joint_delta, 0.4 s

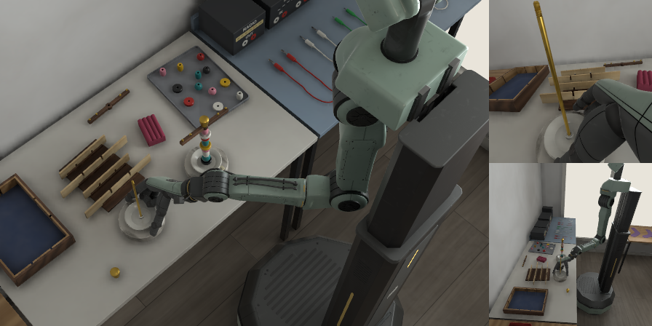R joints -43 -11 105 -11 -41 70, 450 360 48, 9 68 -73, 99 -14 0, 75, tips 20 -7 149, 20 122 149, 8 52 88, -13 48 77. Torso joints 666. Base. Camera -325 785 1726, 35 -38 -85, -71 -70 2

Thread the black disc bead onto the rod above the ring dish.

R502501509504487493506t500498499i500502499m500501502r500500502 B500500500
